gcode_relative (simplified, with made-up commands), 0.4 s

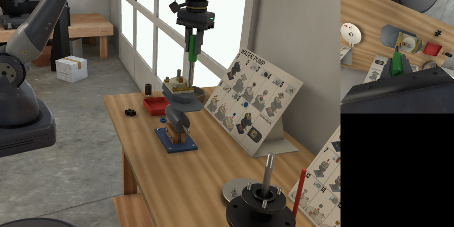R 584 -218 352, -1 0 -100, -38 93 0, 25. Base. Camera -101 -1210 700, 47 77 -43, 86 -51 4

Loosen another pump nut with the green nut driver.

G91 G1 X-1.4 Y0.2 Z-7.7 A0.0 B0.1 C1.9 S0.0
